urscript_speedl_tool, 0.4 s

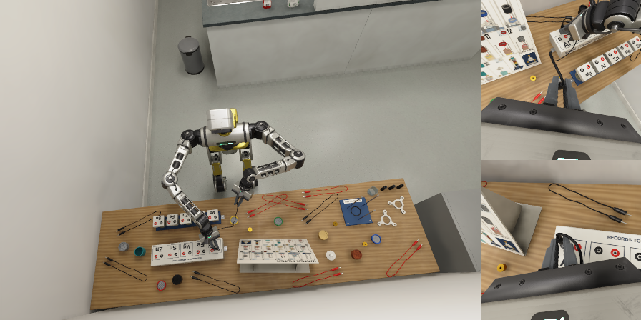R -225 1560 159, 28 77 -58, -90 0 -44, 11. L -90 1410 377, -36 77 -52, -82 0 57, 11. Base. Camera 2467, -5 91 42, 100 5 0

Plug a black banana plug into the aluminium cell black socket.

speedl(in_tool([-0.006, 0.000, 0.006, 0.00, 0.00, 0.00]), a=5) # right
rq_move(254) # right
speedl(in_tool([0.000, 0.000, 0.000, 0.00, 0.00, 0.00]), a=5) # left
rq_move(255) # left
set_base([0.000, 0.000, 0.000])
